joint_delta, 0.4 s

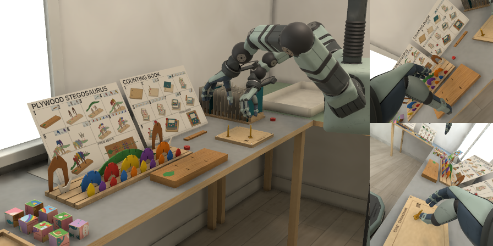R joints 145 57 12 111 13 -36 -77, 418 -242 114, -27 23 -94, 60 80 2, 25, tips 13 20 105, 20 57 105, 5 58 106, -8 33 55. L joints 147 39 55 117 50 -10 -34, 482 131 266, 1 0 -100, -91 41 -1, 81, tips 13 10 103, 18 -89 104, 3 -89 105, -11 -90 102. Torso joints 649. Base. Camera 144 1756 694, 26 -92 -30, -96 -27 0

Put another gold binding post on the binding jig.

R538485484586523646397494t500504500i500498500m500497499r500501500 L500500500500500500500500 B500500500
